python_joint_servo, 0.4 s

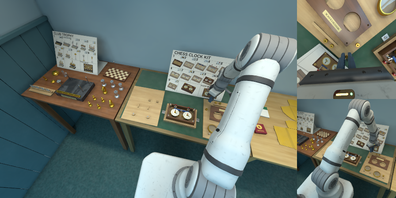R joints 14 46 97 0 37 -63, 609 -140 66, 0 0 -100, -75 66 0, 9. Torso joints 520. Base. Camera -3 166 764, 60 13 -79, 21 -98 0
arm.servo_j([0.249, 0.798, 1.697, -0.005, 0.644, -1.093])
arm.gripper.move(0.009)
torso.move(0.520)
base.move(0.000, 0.000, 0.000)

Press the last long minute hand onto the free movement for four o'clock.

arm.servo_j([0.159, 0.634, 1.955, 0.003, 0.558, -0.634])
arm.gripper.move(0.000)
